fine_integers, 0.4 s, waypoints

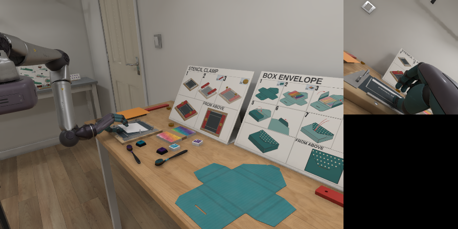R 467 96 38, 82 2 -57, 57 1 82, 16, tips 15 32 124, 21 62 126, 4 62 125, -13 62 122, -27 64 109. Base. Camera 108 -884 419, 52 79 -32, 82 -56 -8
46689,9632,3788,16270,16637,8652,1559,1470,3155,12430,2090,6214,12564,410,6215,12501,-1282,6201,12165,-2734,6386,10949,0,0,0

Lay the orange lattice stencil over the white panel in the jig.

44531,9656,4161,16269,16636,8653,1545,1471,3199,12382,2089,6244,12518,387,6304,12536,-1280,6210,12163,-2717,6412,10951,1,-4,1
